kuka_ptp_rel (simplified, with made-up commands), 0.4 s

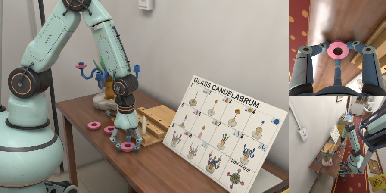R joints 56 22 129 23 24 -57, 178 -310 14, 0 0 -100, 95 -32 0, 50, tips 0 -32 146, 28 17 146, -30 17 146. Torso joints 175. Base. Camera -538 -1146 669, 65 66 -38, 71 -70 -1

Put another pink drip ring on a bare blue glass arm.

PTP_REL {A1 -1.14, A2 -8.29, A3 1.38, A4 -4.62, A5 6.20, A6 4.79}
GRIP(35.4)
